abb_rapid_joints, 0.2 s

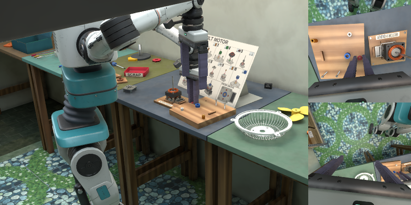R joints 0 111 18 117 -63 95 -148, 331 -386 319, 0 0 -100, 0 100 0, 128. L joints 89 11 -113 73 -84 68 -97, 512 52 38, 0 0 -100, -37 93 0, 22. Torso joints 400. Base. Camera -156 -1532 771, 27 88 -39, 95 -31 -6
T_ROB_R: MoveAbsJ [0.5,110.9,17.5,117.5,-63.1,95.2,-148.2], vmax, fine, tool0;
T_ROB_R: g_MoveTo 128.0;
T_ROB_L: MoveAbsJ [88.7,11.3,-113.0,72.7,-84.1,67.6,-97.5], vmax, fine, tool0;
T_ROB_L: g_MoveTo 22.3;
Set_torso [400.2];
Set_base [0.0,0.0,0.0];

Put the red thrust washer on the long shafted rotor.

T_ROB_L: MoveAbsJ [88.7,11.4,-113.0,73.0,-84.2,67.5,-97.3], vmax, fine, tool0;
T_ROB_L: g_MoveTo 0.2;
